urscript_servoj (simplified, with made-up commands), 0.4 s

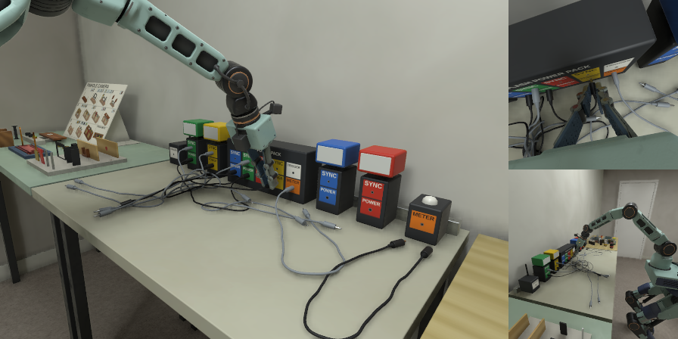R joints -10 45 -24 79 33 35 -27, 742 -44 55, 45 0 -89, 1 -100 0, 13. Torso joints 223. Base. Camera 115 -565 312, 71 65 -27, 68 -74 2
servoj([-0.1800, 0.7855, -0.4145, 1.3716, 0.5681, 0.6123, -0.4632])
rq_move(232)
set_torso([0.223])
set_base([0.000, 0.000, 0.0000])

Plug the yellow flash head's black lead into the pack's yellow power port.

servoj([-0.1709, 0.8282, -0.4188, 1.2910, 0.5629, 0.6473, -0.4404])
rq_move(255)
set_base([0.000, 0.000, -0.0001])
